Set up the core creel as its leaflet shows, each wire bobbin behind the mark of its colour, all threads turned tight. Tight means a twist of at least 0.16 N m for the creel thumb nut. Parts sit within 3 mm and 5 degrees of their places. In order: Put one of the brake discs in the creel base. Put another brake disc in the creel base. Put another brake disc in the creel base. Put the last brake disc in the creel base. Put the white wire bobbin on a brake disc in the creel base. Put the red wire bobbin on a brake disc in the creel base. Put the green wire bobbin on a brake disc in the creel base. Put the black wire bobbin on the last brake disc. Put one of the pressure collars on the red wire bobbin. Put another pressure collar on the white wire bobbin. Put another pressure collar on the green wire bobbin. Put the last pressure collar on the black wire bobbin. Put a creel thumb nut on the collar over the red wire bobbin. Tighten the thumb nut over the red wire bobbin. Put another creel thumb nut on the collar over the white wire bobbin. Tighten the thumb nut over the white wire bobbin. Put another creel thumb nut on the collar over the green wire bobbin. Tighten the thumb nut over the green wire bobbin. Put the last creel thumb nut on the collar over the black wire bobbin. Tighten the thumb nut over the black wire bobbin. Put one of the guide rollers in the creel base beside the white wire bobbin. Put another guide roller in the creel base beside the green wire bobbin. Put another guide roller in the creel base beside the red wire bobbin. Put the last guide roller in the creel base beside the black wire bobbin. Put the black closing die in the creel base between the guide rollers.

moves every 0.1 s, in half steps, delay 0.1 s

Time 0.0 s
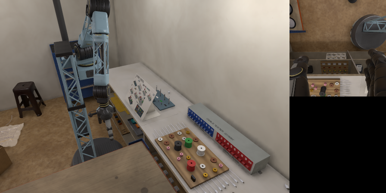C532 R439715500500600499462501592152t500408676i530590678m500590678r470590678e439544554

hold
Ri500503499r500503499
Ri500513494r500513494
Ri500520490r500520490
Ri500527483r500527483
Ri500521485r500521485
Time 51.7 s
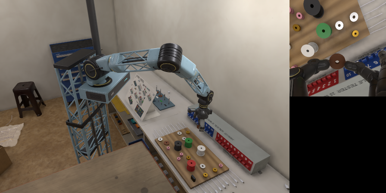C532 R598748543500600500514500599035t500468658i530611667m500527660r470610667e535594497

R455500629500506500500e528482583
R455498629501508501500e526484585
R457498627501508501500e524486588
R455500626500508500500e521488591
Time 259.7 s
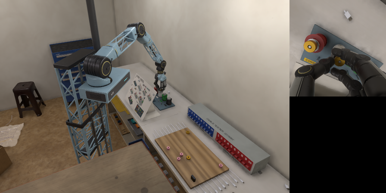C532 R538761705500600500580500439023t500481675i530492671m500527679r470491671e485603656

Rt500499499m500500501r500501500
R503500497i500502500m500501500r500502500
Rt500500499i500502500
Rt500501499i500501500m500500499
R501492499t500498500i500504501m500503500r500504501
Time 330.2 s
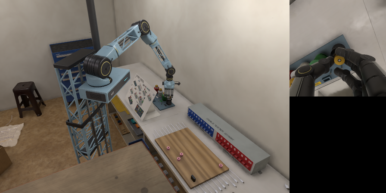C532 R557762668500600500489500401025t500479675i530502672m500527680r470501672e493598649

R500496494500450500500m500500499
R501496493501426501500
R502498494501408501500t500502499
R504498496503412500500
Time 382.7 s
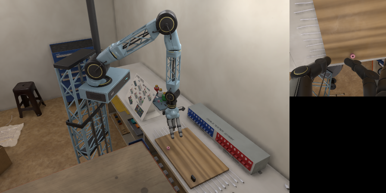C532 R545748532501600500523500403034t500470676i530624657m500528678r470625657e532565533

R469564408
R476582431500500500500
R486586458
R493576478500500500500
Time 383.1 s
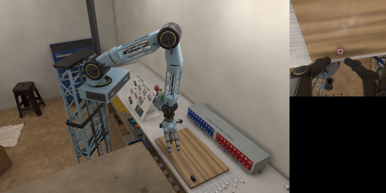C532 R540764516500600501524500403035t500470676i530624657m500528678r470625657e536580513

R498554493
R499534499
R499516501
hold
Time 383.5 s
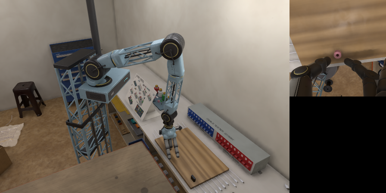C532 R539773515500600501524501403035t500470676i530624657m500528678r470625657e538588510

hold
R503504503
R506510502
R509518502
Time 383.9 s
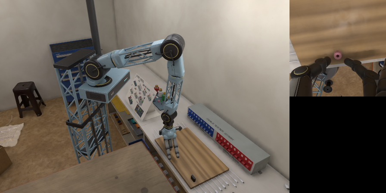C532 R540774516500600501523500403035t500470676i530624657m500528678r470625657e539589511

R510524501
R504522501
R500514500
R500506500
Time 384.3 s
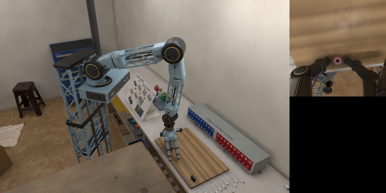C532 R541778516500600501524501403035t500470676i530624657m500528678r470625657e540593511

hold
hold
Rt500504500m500497500
Rt500506500m500495500
hold
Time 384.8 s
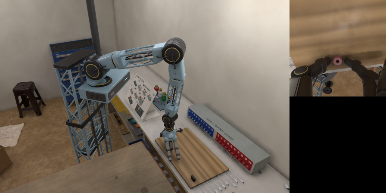C532 R541778516500600500523500403030t500472676i530624657m500525678r470625657e541594511

Rt500505500m500495500
Rt500505500m500495500
Rt500505500m500495500
Rt500501500m500499500
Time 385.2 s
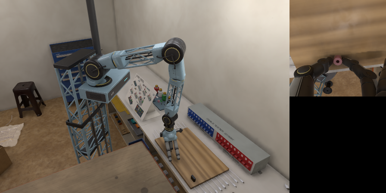C532 R541778516500600501524500403021t500477676i530624657m500521678r470625657e540594510

Rt500503498i500499501m500495498r500497502
Rt500504498i500495504m500494497r500493506
Rt500505499i500493506m500493498r500493506
Rt500505499i500493505r500492506
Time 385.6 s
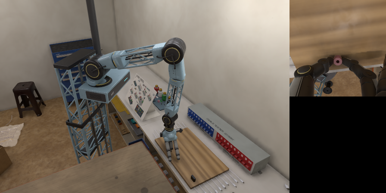C532 R541778516500600501523500403019t500478676i530620661m500520678r470619661e540594510

Ri500493506r500492506
Ri500493505r500492506
Ri500493505r500493505
Ri500497502r500493504
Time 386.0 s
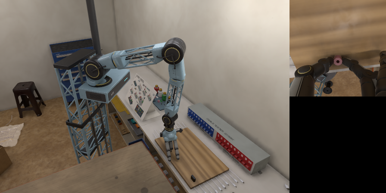C532 R541778516500600501523500403019t500478676i530611668m500520678r470610668e540594510

R500494500i500497502r500496502
R500486500
R500470500
R500450503
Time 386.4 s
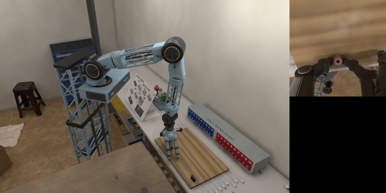C532 R541775516500600500523500403019t500478676i530609669m500521678r470606670e540591511

R502426513500498500500
R509406526
R517404547500496500500t500504499i500499500r500499501
R524416572500492503500
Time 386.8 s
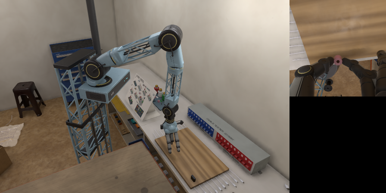C532 R543757521501600501525500403019t500478676i530608670m500521678r470606670e535573520

R531442594500490503500i500498501
R537468613499488501500
R539488622500486500500
R535496627500484500500
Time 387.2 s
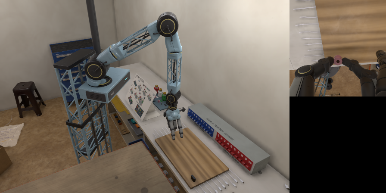C532 R550749544500600501533500406019t500478676i530606670m500521678r470605671e534565545

R528498629500484500500
R521500631500484500500
R517500632500484500500
R512500631500484500500
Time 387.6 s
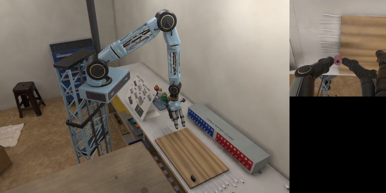C532 R555749571500600501544501410019t500478676i530606671m500521678r470605671e532566572

R507498631500484500500
R501498632499484499500
R498500632500484497500
R494500631501484499500
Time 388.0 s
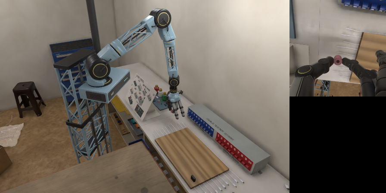C532 R556748599500600500554500416019t500478676i530606671m500521678r470605671e524568596

R488500628500484500500
R484498630500484500500
R477498632501484499500
R471500629501486499500
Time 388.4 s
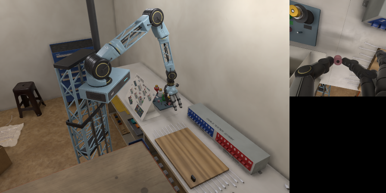C532 R552748627500600500563500422019t500478676i530606671m500521678r470605671e513571616

R466502625500488500500
R461502626500490500500
R462508618501492499500
R465520603
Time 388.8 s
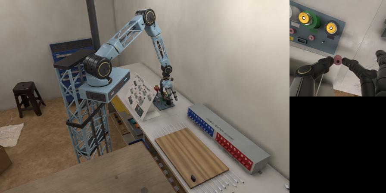C532 R544749653500600500569500427019t500478676i530606671m500521678r470605671e500575633

R473534575
R484546545
R493558520
R499566504
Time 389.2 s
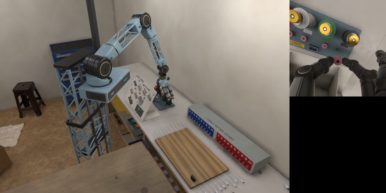C532 R540758665500600500569500428019t500478676i530606671m500521678r470605671e496585642

R501560499
R501542499
R499522499
hold
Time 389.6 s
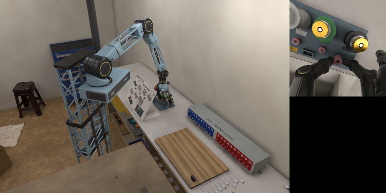C532 R540768665500600501569500428019t500478676i530606671m500521678r470605671e500593643

R500500500500500500500
hold
hold
R496504499
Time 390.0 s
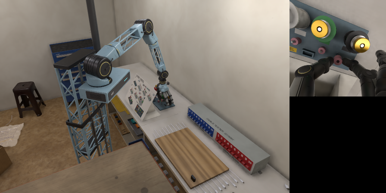C532 R540768665500600501569500428019t500478676i530606671m500521678r470605671e500593643

R491512498
R493520499
R497524500
R499532499
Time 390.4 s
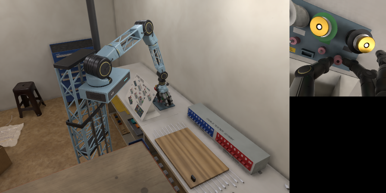C532 R539772665500600501569500428019t500478676i530606671m500521678r470605671e500596644

R500536497
R500530500
R500520500
hold
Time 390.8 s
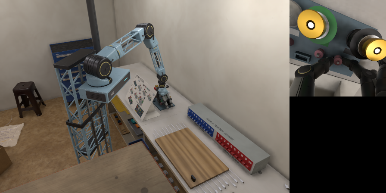C532 R539778665500600500569500428019t500478676i530606671m500521678r470605671e502602644

Rt500503499i500499500m500495498
Rt500501500m500498500
Rt500499500i500501500m500501500
Ri500501500
Rt500499500m500501500
Rt500499500
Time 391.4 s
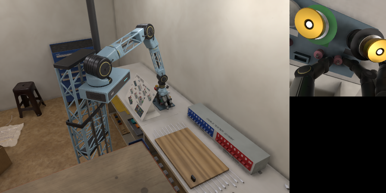C532 R539778665500600501569500428022t500477676i530607671m500522679r470605671e502602644

Rt500497500m500503500
Rt500495500i500506496m500504500r500506496
Ri500512492r500513491
Ri500514490r500515490
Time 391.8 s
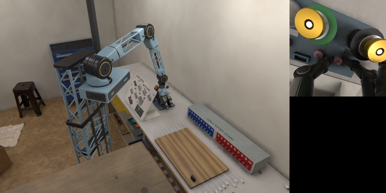C532 R539778665500600501569500428028t500474676i530609669m500525679r470608669e502602644

Rt500500499i500511491m500499499r500512491
R500492500t500498499i500506495m500501499r500507494
R500480500i500505496r500504496
R500456500500498500500t500498500m500502500
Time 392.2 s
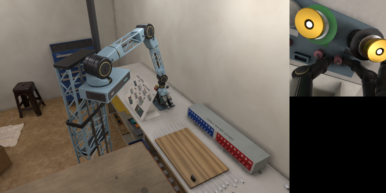C532 R539777665500600501569500428031t500472676i530621661m500526678r470622659e501600644

R500432497
R501414499r500501499
R500408497
R502420486
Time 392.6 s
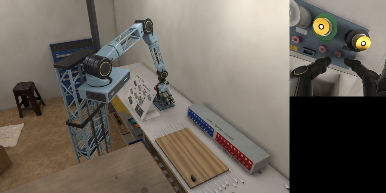C532 R539763664501600501570500428033t500471676i530624657m500527678r470624657e497586641

R508436467
R517456435
R527468403
R531480381
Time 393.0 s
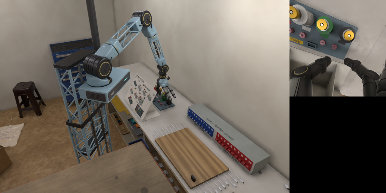C532 R542751655501600501570500428033t500470676i530624657m500527678r470624657e501575633

R533488372
R533496366499506501500t500502500m500497500r500500501
R533498366499512501500t500500501m500500501r500501500
R533500366500518500500t500501500m500498500r500500501
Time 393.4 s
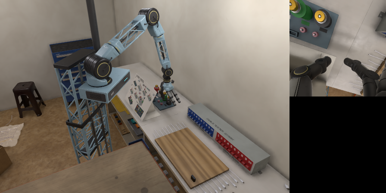C532 R549748628500600500568500427031t500471676i530624657m500526678r470625657e514570615

R532500365500526500500m500501500
R529500365500536500500m500500499
R526500365500544500500t500501500m500499500
R525500367499548501500t500501500m500499500
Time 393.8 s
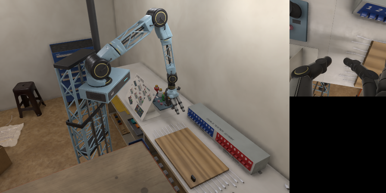C532 R556749600501600501551500414031t500471676i530624657m500526678r470624657e526568594

R523500365499550501500m500500501
R523500365500550500500t500502500m500498500
R523500365500548500500t500501500m500499500
R522500364500548500500
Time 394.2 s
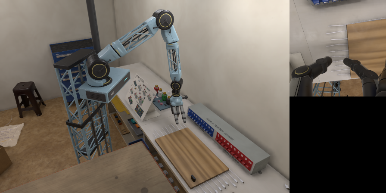C532 R561749571500600501517500401029t500473676i530624657m500525678r470624657e532568573

R520500366500550500500
R519500364500550500500t500501500
R517500363500548500500m500499500
R517500363500548500500
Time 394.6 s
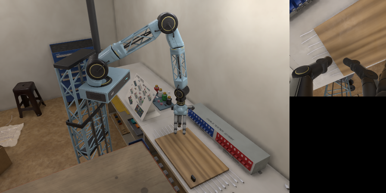C532 R565749543500600501481501402028t500473676i530624657m500525678r470624657e536569554

R516500364499550501500
R514502363499550501500
R513502365499548499500m500499500
R510500362499548499500m500499500
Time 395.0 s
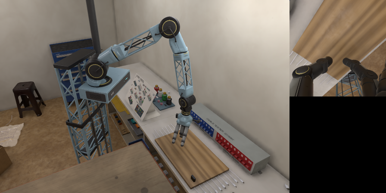C532 R568749514500600501447500415027t500474676i530624657m500524678r470624657e538573540

R509500361500550500500
R507502365500548500500t500502499m500497499
R507502365497546500500t500500501m500499500
R505510365497538500500t500501500m500498500
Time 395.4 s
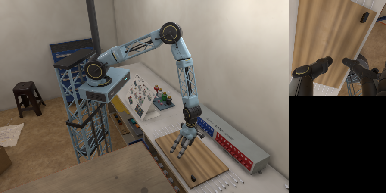C532 R570749485500600501421501439024t500474675i530624657m500522678r470624657e540580528

R505520365499530499500t500500501m500501500
R502540377500520500500t500501500
R503558394500512500500t500501500m500501500
R501570429499506499500
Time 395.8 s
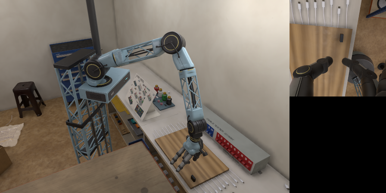C532 R571755458499600501410500456024t500475676i530624657m500522678r470624657e541593514

R500574460
R500560484e507554480
R501540499
R502520504
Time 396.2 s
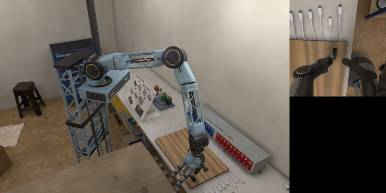C532 R571769450499600501409500458024t500475676i530624657m500522678r470624657e543605508

hold
hold
hold
R503506503
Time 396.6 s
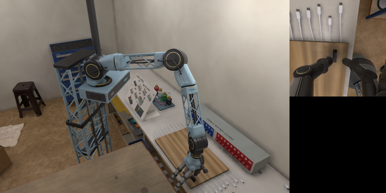C532 R571770450500600500409500457024t500475676i530624657m500522678r470624657e543606508

R507512504
R510524504
R509530505
R504526504
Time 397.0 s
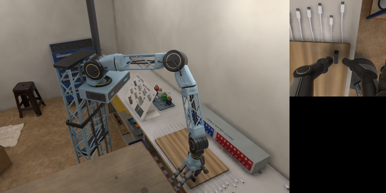C532 R573774451500600500410500457024t500475676i530624657m500522678r470624657e544610508

R501516501
hold
R500502500
hold
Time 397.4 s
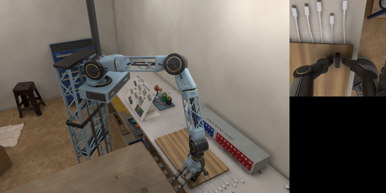C532 R573777451500600500410500457024t500475676i530624657m500522678r470624657e544612508

Rt500502500m500499500
Rt500506500m500496500
hold
Rt500505500m500496500
Rt500505500m500496500
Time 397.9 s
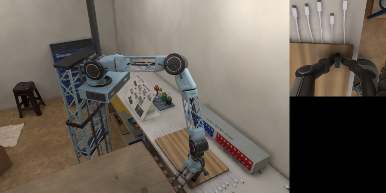C532 R573777451500600500410500457015t500480676i530624657m500519678r470624657e544612508

Rt500505500m500496500
Rt500505500m500496500
Rt500501500m500499500
Rt500503498i500499501m500495498r500499501
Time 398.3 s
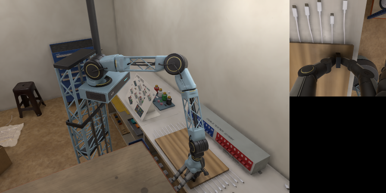C532 R574777451500600500410500457009t500484676i530624657m500516678r470624657e544612508

Rt500506497i500495505m500491496r500493506
Ri500493506
Ri500490508m500491497r500492506
Ri500491507r500492506
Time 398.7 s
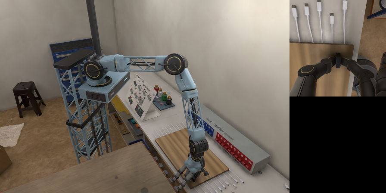C532 R573777451500600500410500457008t500484676i530615665m500515678r470617663e544612508

Ri500494504r500492506
Ri500497502r500492505
R500498500r500492505
R500490500i500496502r500492505
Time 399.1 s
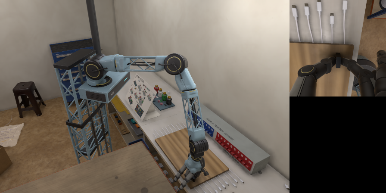C532 R573777451500600500410500457008t500484676i530609669m500515678r470607670e544612508

R500480500r500492505
R500468500i500496502
R500454500i500495503
R502430504i500494503
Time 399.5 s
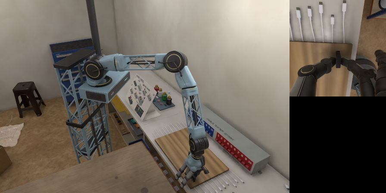C532 R574771451500600500410500457008t500484676i530604672m500515678r470600675e543606509

R501410514
R501404541
R501410568i500497501
R504428597
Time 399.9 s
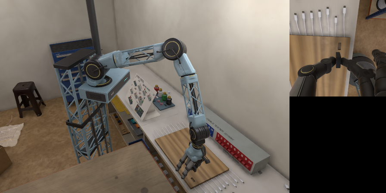C532 R574752459501600500409501457007t500484676i530598675m500515678r470599675e541589518

R503448617i500497501
R503468629e499456595
R504482632e500470596
R504494634
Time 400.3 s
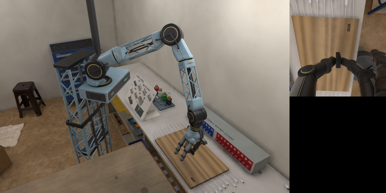C532 R574744485501600500409501458007t500484676i530595676m500515678r470599675e540578537

R504498634
R502498633
R502498633
R502498633
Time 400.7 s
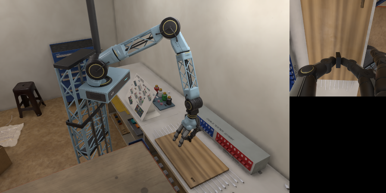C532 R575744513501600500409501458007t500484676i530595676m500515678r470599675e538574555

R504498632501498501500
R504498632
R505500633
R504500634
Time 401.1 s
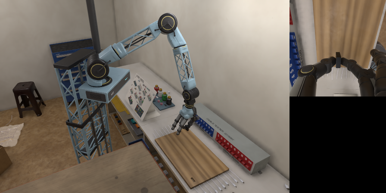C532 R576744541500600501410500457007t500484676i530595676m500515678r470599675e535572575

R502500633
R504498632
R504498632
R504498632e457514606
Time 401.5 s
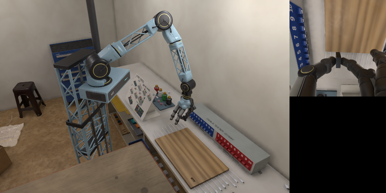C532 R577744569500600501410500457007t500484676i530595676m500515678r470599675e528573595

R504500632e453518605
R500500633e451516595
R495498632499500499500e449514588
R488498631
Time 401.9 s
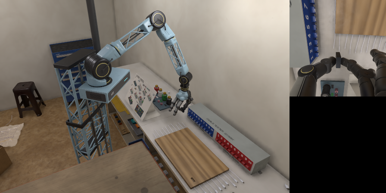C532 R576744597500600501410500457007t500484676i530595676m500515678r470599675e518577616

R484498630
R478498630
R471498629
R464500628
